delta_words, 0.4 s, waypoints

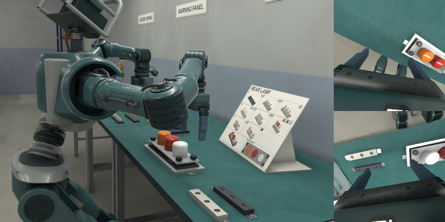R 82 247 967, 0 100 0, -40 0 92, 110. L -104 247 1431, 0 100 1, 62 0 -79, 110. Base. Camera 419, 0 19 98, 100 -2 0

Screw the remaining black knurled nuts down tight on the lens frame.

done
